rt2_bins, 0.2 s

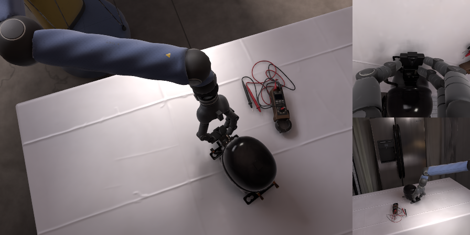R 1059 -448 828, 42 -17 -89, 47 88 5, 46, tips 0 -36 176, 15 39 178, -15 28 176. Camera 1042 -761 1827, -14 28 -95, 89 45 0

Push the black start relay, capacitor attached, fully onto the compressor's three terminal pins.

0 126 128 128 128 128 128 202 128 128 128 128 128 128 128 128 128
